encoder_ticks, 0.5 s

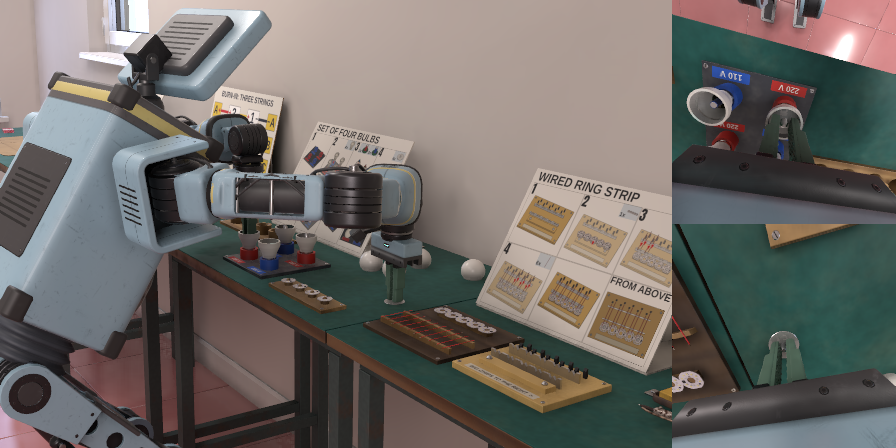R joints 131 65 -106 106 91 -80 45, 494 -363 15, 0 1 -100, 7 100 1, 8. L joints 120 25 -82 117 91 -97 88, 412 59 75, 0 0 -100, 7 100 0, 13. Torso joints 325. Base. Camera -689 -1739 603, 58 78 -24, 80 -60 1
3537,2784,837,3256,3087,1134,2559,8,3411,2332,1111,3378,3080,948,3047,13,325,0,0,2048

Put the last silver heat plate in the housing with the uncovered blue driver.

3585,2728,852,3339,3122,1099,2692,0,3457,2445,1166,3452,3164,908,3019,54,324,0,0,2048
